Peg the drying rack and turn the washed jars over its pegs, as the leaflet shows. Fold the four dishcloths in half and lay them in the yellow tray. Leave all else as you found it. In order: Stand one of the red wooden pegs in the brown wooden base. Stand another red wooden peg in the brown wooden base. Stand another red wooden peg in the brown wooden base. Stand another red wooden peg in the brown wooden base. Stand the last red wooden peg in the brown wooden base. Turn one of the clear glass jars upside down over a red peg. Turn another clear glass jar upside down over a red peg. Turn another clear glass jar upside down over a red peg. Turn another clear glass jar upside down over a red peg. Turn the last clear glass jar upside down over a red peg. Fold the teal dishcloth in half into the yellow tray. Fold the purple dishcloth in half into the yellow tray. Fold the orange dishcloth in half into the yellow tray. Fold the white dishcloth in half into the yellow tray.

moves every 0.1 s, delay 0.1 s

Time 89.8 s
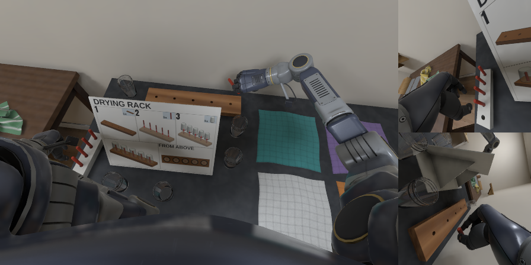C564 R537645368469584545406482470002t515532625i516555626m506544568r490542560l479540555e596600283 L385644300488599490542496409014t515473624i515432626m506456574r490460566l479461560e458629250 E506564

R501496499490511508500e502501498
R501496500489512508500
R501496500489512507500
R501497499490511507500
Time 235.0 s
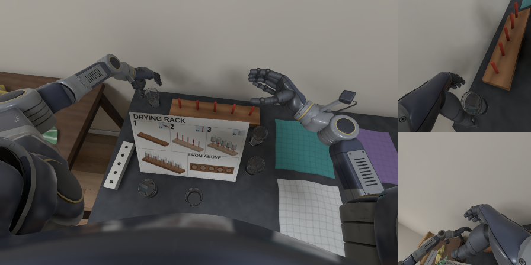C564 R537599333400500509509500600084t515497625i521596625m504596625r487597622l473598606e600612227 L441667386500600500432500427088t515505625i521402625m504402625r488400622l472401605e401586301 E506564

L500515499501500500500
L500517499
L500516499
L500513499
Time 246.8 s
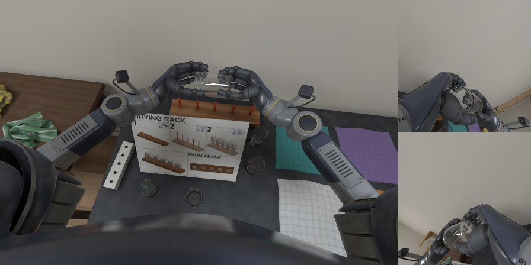C564 R515597335400500509509500600049t515514625i522576625m504579626r487574621l472573609e602611238 L500597337600500491491500400074t516498625i521410626m504409626r488410622l472408608e391603262 E506564

hold
hold
R506500498 L491500500
R514500498 L481500500
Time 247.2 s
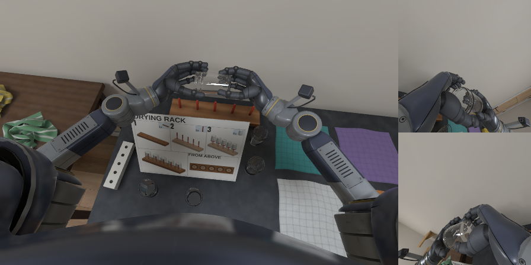C564 R515597335400500509509500600049t515514625i522576625m504579626r487574621l472573609e602611238 L500597337600500490490500400088t516505625i521402626m504402625r488401621l473404606e391603262 E506564

R522500499 L471500500t499500500
R525500500501500499500 L465501498501500501500
R521501503502499496500 L469502495502504504500
R514501505503498492500 L476504492504508506500
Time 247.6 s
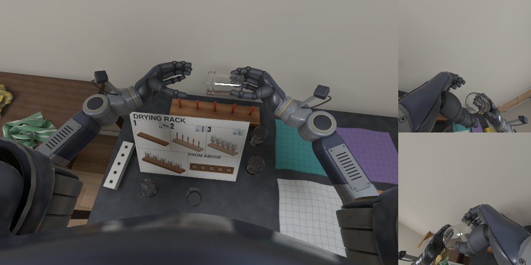C564 R525598336400502509509499600049t515514625i522576625m504579626r487574621l472573609e601612233 L487597337600502490490501400088t515505625i521402626m504402625r488401621l472404606e390603253 E506564

R509500506504497490500 L481506489506510508500e491487498
R509500506505497489500 L484506486507512510500
R509501506505497489500 L484507483507513510500
R509501507505498489500e513487513 L484507482507512510500
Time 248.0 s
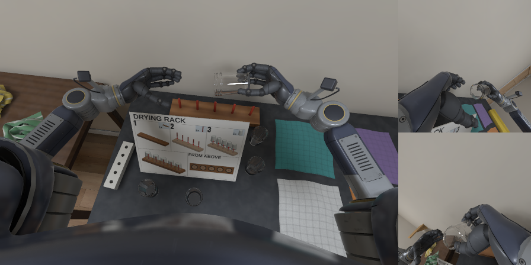C564 R530599339402517505504492600049t515514625i522576625m504579626r487574621l472573609e605608237 L478601331595516475474507404088t515505625i521402626m504402625r488401621l472403606e386597250 E506564

R510501508505498489500 L484507482507512510500
R510501508504497489500t500521496i498488498m501492498r501497500 L484507483506512510500
R510502508504497489500 L484507484506512510500
R510502509505497489500 L485507483507513510500
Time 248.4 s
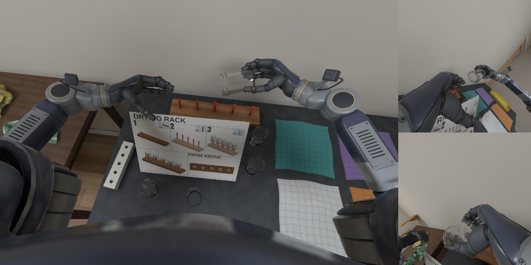C564 R534601343406533503498485599049t515513624i521576625m504579626r488573622l472573609e610603243 L470605324586534461456510411088t515505625i521402626m504402625r488401621l472403606e382592250 E506564

R509501508505497489500 L485508482507513510500e492484503
R509501508505498489500 L484508482507512511500
R509502507505498488500 L484507482507512511500
R509502507504497488500 L485507482507512510500
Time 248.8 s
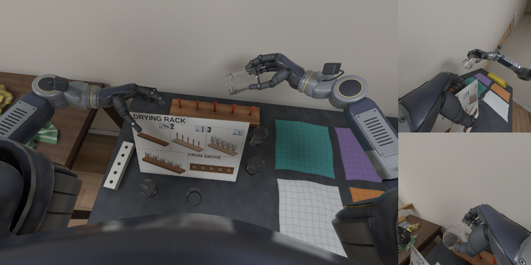C564 R538603346412547502491479597049t515513624i520576625m504579625r488573622l472573609e614598248 L464609316572549452440511421088t515505625i521402626m504402625r488401621l472403606e379585250 E506564

R509502507505497489500 L487508482506512510500
R509503507505497489500 L488508483506512510500
R508503507505497489500e506486511 L490509484507512510500e495486505
R508503507505498489500 L491510484507512510500
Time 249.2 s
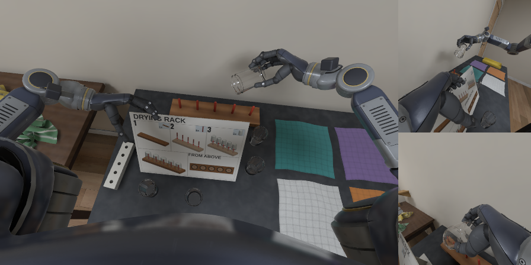C564 R543605351423564502481474595049t515513624i520576625m504579625r488573622l472573609e616593253 L456614308552566445424507436088t515505625i521402626m504402625r488401621l472403606e377580251 E506564

R507503506504498489500 L492510483507513510500
R507503506504497489500 L493510483507513508500
R507504505505497489500 L494510483509513505500
R507505505505497489500 L494511483510513502500
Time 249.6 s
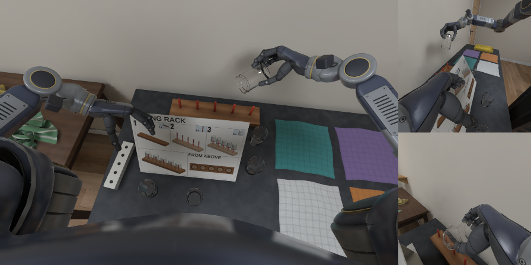C564 R546607354435576504472472592049t515513624i520576625m504579625r488573622l472573609e618588257 L452619301531578445412502453088t515505625i521402626m504402625r488401621l472403606e375575251 E506564

R507507506504496488500 L495512483510513501500e500502492
R508508507502495488500 L496513483511513500500e501502493
R509510508501495489500 L497513484511513500500
R508511508501495489500 L498513484510513500500
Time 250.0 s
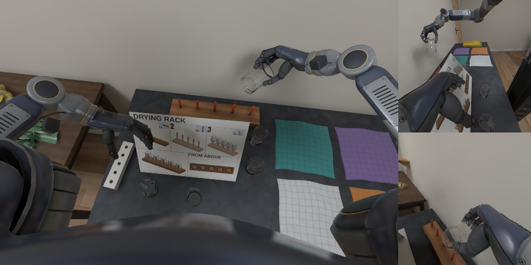C564 R550611358449586504461473588049t515513624i520576625m504579625r488573622l472573609e619583262 L449625294520586454404507472088t515505625i521402626m504402625r488401621l472404606e376576248 E506564

R508512507501495489500 L499513484510514501500
R507512506501494489500 L499514484511514501500
R506513505501494489500e498489514 L499514485511513500500
R506514505501495488500 L500514485510513500500
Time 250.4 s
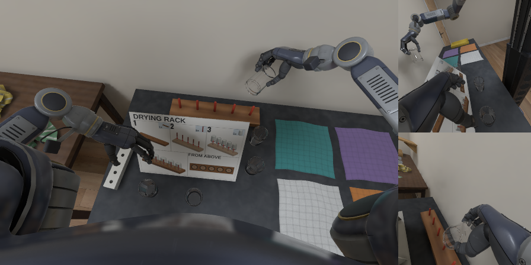C564 R554618361464593501450480584049t515513624i520576625m504579625r488573622l472573609e618580268 L448632288510593465401509494088t515505625i521402626m504402625r488401621l472404606e377578243 E506564

R506514505501495488500 L501514485510513500500
R504515504501494489500 L501514485511513500500e498493496
R504514504501494489500 L500514485511513501500e495485499
R504513503501495489500 L500514485511513501500e495483501
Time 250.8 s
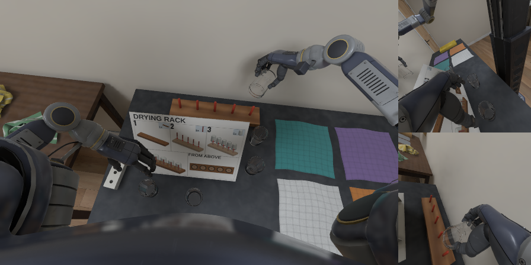C564 R557625364481598500440488579049t515513624i520576625m504579625r488573622l472573609e617577273 L448638282504598479402508516088t515505625i521402626m504402625r488401621l472403606e377578240 E506564

R503512503501495488500 L500513487511513500500e495482503
R502513502501495489500 L500512488510513500500e496485506
R503520502501496493500 L500515488509512500500e497488507
R504527502500498496500 L499521489508510500500e499497503
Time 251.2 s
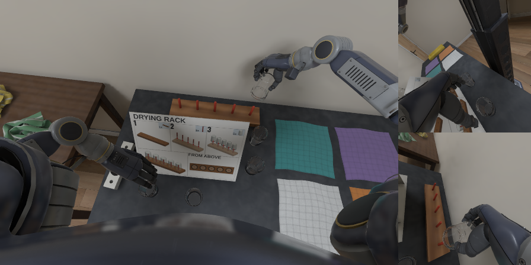C564 R559632365497600501433498574049t515513624i520576625m504579625r488573622l472573609e615574278 L448645278501600495407503536088t515505625i521402626m504402625r488401621l472403606e375571241 E506564

R503529502 L500529491e501506506
R502528500 L501534493501501500500e500507513
R501522499 L500530496e501509513
R500515499 L499521498e502510507
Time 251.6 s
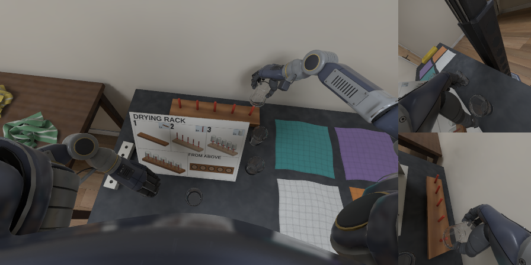C564 R560645366499600500432500573049t515513624i520576625m504579625r488573622l472573609e612579280 L448658275501600500410500543088t515505625i521402626m504402625r488401621l472403606e375571244 E506564

R500507499 L500511498
hold
hold
L500499499
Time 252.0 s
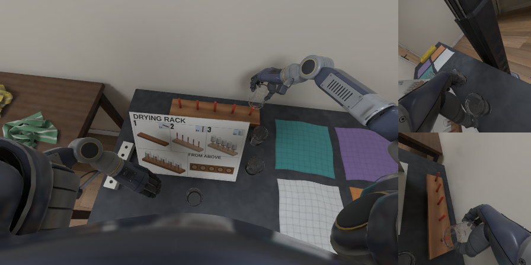C564 R560648366499600500432499573049t515513624i520576625m504579625r488573622l472573609e611582279 L448662275501600500410501543088t515505625i521402626m504402625r488401621l472403606e375574246 E506564

hold
hold
R499498499
R499498499 L500500500
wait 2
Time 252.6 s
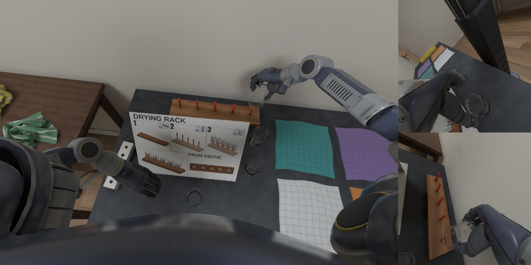C564 R560648366499600500432499573049t515513624i520576625m504579625r488573622l472573609e611582280 L448662275501600500410501543088t515505625i521402626m504402625r488401621l472404606e375574246 E506564

L500499499
hold
R500501499 L500501499
R500505499 L500503499
R500510499 L500505499
R500514498 L500506499
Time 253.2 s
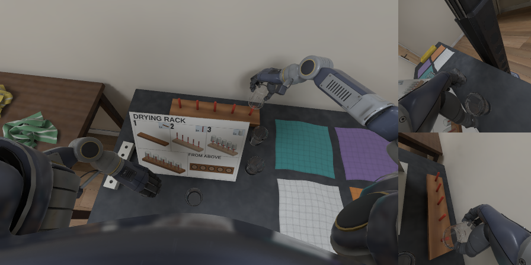C564 R560649367499600500432499573049t515513624i520576625m504579625r488573622l472573609e611582280 L448663275501600500410501543088t515505625i521402626m504402625r488401621l472403606e375574246 E506564

R500517498 L500508499
R500520499 L500510498
R500522499e493509503 L500510498
R500522499 L500510499
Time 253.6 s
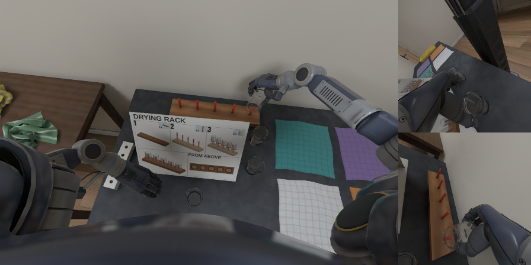C564 R560657367499600500432499573049t515513624i520576625m504579625r488573622l472573609e608587279 L448667275501600500410501543088t515505625i521402626m504402625r488401621l472404606e376577246 E506564

R500520499 L500510500
R500518498 L500510499
R500515499 L500510498
R500511499 L500510499
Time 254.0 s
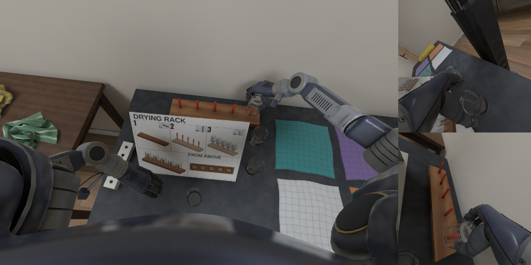C564 R560667366499600500432499573049t515513624i520576625m504579625r488573622l472573609e605592280 L448671275501600500410501543088t515505625i521402626m504402625r488401621l472403606e377580247 E506564

R500508499 L500510499
R500505499 L500510499
R500503499 L500510499
R501503499 L500509499
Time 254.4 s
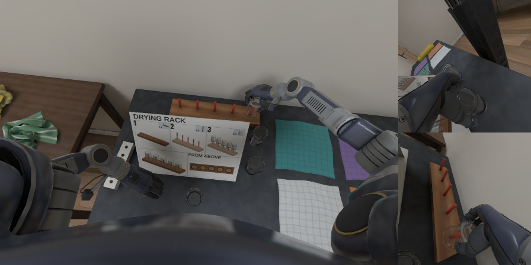C564 R560671367499600500432499573049t515513624i520576625m504579625r488573622l472573609e603594280 L448676275501600500410501543088t515505625i521402626m504402625r488401621l472403606e378583247 E506564

R500502499 L500507499
R500501499 L500505499
R500501498 L500503499
hold
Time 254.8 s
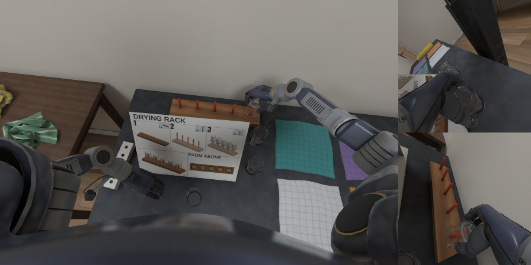C564 R560672367499600500432499573049t515513624i520576625m504579625r488573622l472573609e603595280 L448680275501600500410501543088t515505625i521402626m504402625r488401621l472403606e379585248 E506564

hold
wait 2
Rt501516498i499491499m501494499 Lt500497500i500504500m500504500r500505500l500504502
Rt500506500i500497500m500498500r500499500 Lt500496500m500505500r500506500l500505502
Rt500499500i500501500m500501500r500501500l500501500 Lt500496500i500504500m500505500r500506500l500505502
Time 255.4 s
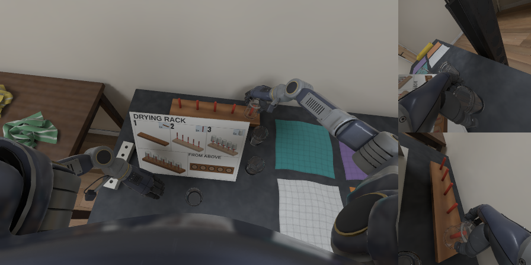C564 R560673367499600500432499573050t515513624i520576626m504579625r488573622l472573609e603595280 L448680275501600500410501543086t515504625i521403626m504402625r488402621l473405607e379585248 E506564

Rt499498500i500502500m500502500r500503500l500503500 Lt500496500i500504500m500505500r500506500l500505501
Rt500497500i500503500m500503500r500504500l500504500 Lt500496500i500504500m500505500r500506500l500505500
Rt500496500i500504500m500504500r500505500l500505500 Li500504500m500505500r500506500l500503500
Rt500490500i500514500m500511500r500516500l500517499 Lt500497500i500504500m500505500r500505500l499499499
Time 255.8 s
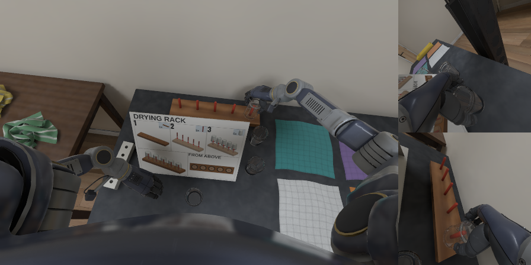C564 R560673366499600500432499573055t515510625i521579626m504581625r488576622l472576609e603595280 L448680275501600500410501543074t515498625i521409626m504409625r488411621l473415610e379585248 E506564

Rt500493500i500512500m500509500 Lt500497500i500504500m500505500r500505500l499497498
Lt500497500i500504500m500505500r500505500l499497498
Rl501502499 Lt500497500i500504500m500505500r500505500l499496498
Lt500497500i500504500m500505500r500505500l499492498
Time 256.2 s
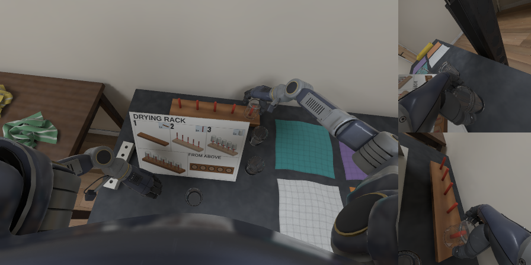C564 R560673366499600500432499573074t515502625i521591626m504591626r488591622l472593608e603595280 L448680275501600500410501543065t515495625i521414626m504416625r488417621l473418611e379585248 E506564

Lt500497500i500504500m501500500r500505500
Lt500496500i500505500m500499500r500505500
Li500505500r500505500
L500500499t500501500i500505500r500501500
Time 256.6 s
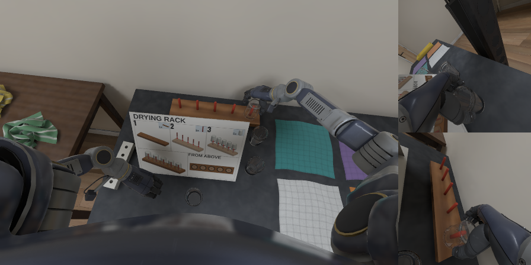C564 R560673366499600500432499573075t515502625i521592626m504591625r488592622l473593608e602595280 L448680275501600500410501543059t515492625i521419626m504417626r488423621l472410609e379585248 E506564

Lt500493500i500503500m500502500
Lt501485499i500505499m500504499
Lt501478498i500509499m500506499r500501500l500501500
Lr500503500
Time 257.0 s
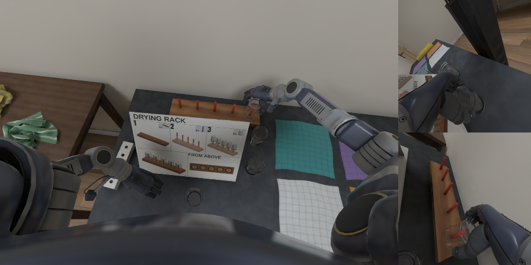C564 R560673366499600500432499573075t515502625i521592626m504591625r488592622l473593608e603595280 L448680275501600500410501543056t515490625i521420626m504418625r488424621l472410609e379585248 E506564

Lt501480497i499512498m501508499
Lr500504499l500502500
hold
Lt500479497m500507499
R500498499t500499500i500502500m500502500r500502500l500502499 L500498499i500511499l500501500
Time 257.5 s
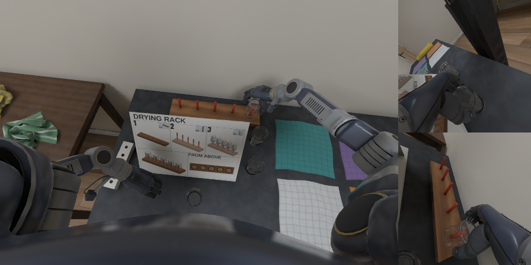C564 R560673366499600500432499573075t515502625i521592626m504591625r488592622l473593608e603595280 L448680275501600500410501543054t516489625i521421625m504419625r487425621l472413609e379585248 E506564

R500493499 L500491498
R500486499m500502500e506490502 L500481498
R500479499 L500470497l500501500
R500472499 L500461496
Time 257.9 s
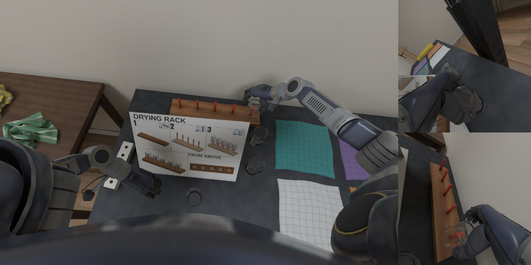C564 R560670366499600500432499573077t515501625i521593626m504593625r488593622l473595607e604593280 L448676275501600500410501543054t516489625i521421625m504419625r487425621l472414609e378583247 E506564

R500467499 L500454496
R501464499 L501450496l500501500
R500463498e511478501 L501451500499499500500e494469497
R499463498 L502455504498498500500
